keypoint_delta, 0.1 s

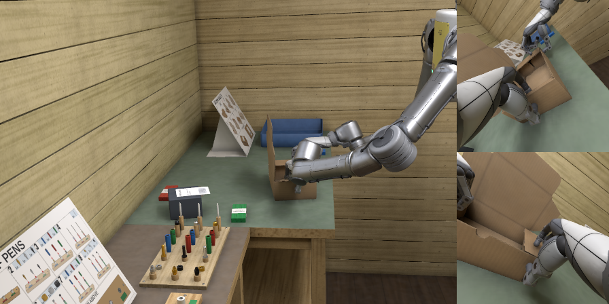R 259 658 2070, -49 87 -1, -87 -48 12, 27, tips 15 20 122, 17 80 122, 7 47 80, -11 43 71. L 209 678 1852, -13 96 23, 13 25 -96, 4, tips 17 -36 120, 19 -65 123, 7 -49 62, -11 -46 61. Base. Camera 720, -1 27 96, 100 5 0

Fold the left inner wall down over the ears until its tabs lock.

R497510501493494501519510498t500501500i502490500m500500500r500500500 L499516499505503488503500506t499508502i499494501m500502515r500503507 B500500500
